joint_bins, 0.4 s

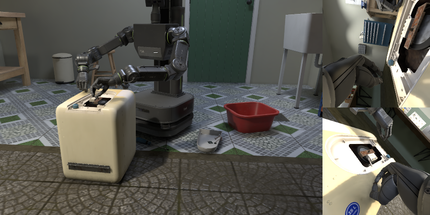R joints 59 29 -63 80 62 -55 0, 616 -76 402, 4 4 -100, 73 68 5, 1, tips 14 28 90, 16 47 91, 5 37 55, -8 34 50, -18 33 45. L joints 50 25 -43 65 73 -25 -68, 739 141 451, 74 -2 -68, -35 85 -40, 2, tips 12 -32 105, 20 -47 105, 5 -47 105, -8 -34 55, -18 -33 50. Torso joints 238. Base. Camera 1527 1063 779, -78 -54 -31, -57 82 0

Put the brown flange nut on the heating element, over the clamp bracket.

132 130 130 133 129 122 131 0 128 128 128 128 128 128 128 128 128 128 128 128 128 129 127 128 128 128 128 128 128 128 9 128 128 128 128 128 128 128 128 128 128 128 128 128 128 128 128 128 128 128
